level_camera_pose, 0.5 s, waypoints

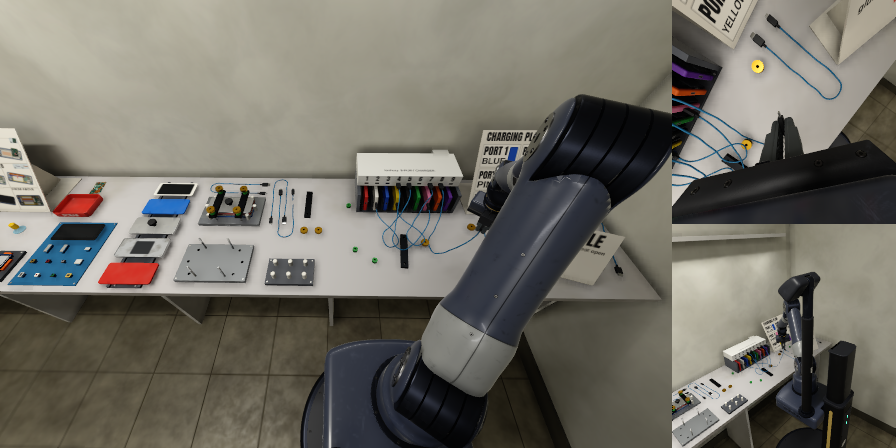R 435 618 466, 16 98 10, 74 -5 -67, 6. Base. Head 0 52. Camera 1541, 0 79 61, 100 0 0
R609655367516598510574495433006 B500500500 E500500

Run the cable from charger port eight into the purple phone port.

R609661391501599514600500491000 E499499
